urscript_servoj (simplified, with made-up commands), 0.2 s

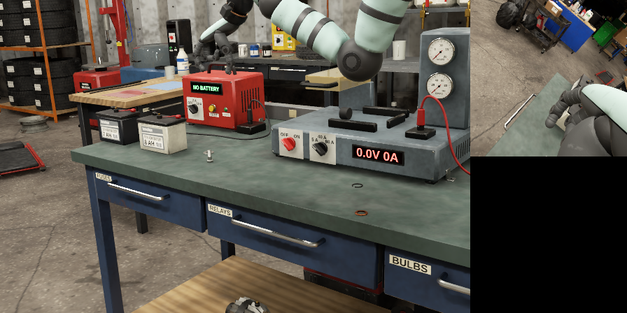R joints -7 17 113 -5 -93 6, 525 86 303, 0 0 -100, 99 11 0, 42, tips 15 6 122, 24 81 116, 5 43 74, -11 40 66, -27 38 60. Torso joints 535. Base. Camera -453 1091 475, 65 -71 -28, -75 -66 -6
servoj([-0.1219, 0.2983, 1.9705, -0.0854, -1.6269, 0.0992])
rq_move(144)
set_thumb([0.015, 0.006, 0.122])
set_index([0.024, 0.081, 0.116])
set_middle([0.005, 0.043, 0.074])
set_ring([-0.011, 0.040, 0.066])
set_little([-0.027, 0.038, 0.060])
set_torso([0.535])
set_base([0.000, 0.000, 0.0000])

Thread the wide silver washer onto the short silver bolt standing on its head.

servoj([-0.0742, 0.3703, 1.8568, 0.0358, -1.5773, -0.0342])
rq_move(173)
set_thumb([0.015, 0.016, 0.108])
set_index([0.024, 0.077, 0.109])
